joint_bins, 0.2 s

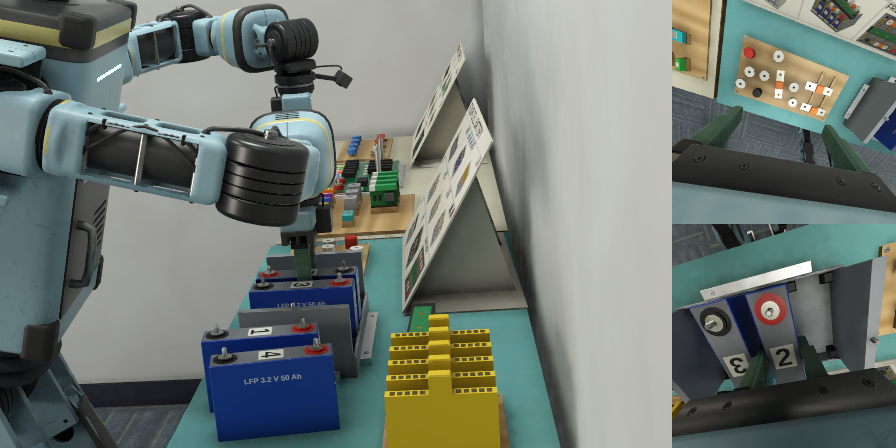R joints 90 13 -92 103 74 -88 97, 377 9 88, 1 0 -100, 11 99 0, 39. L joints 112 71 -96 124 -88 89 -128, 376 333 205, 0 1 -100, 0 -100 -1, 110. Torso joints 484. Base. Camera 440 -1474 572, -1 97 -26, 100 -1 -9

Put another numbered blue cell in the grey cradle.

127 128 128 128 127 129 128 67 128 128 128 128 128 128 128 255 128 128 128 128
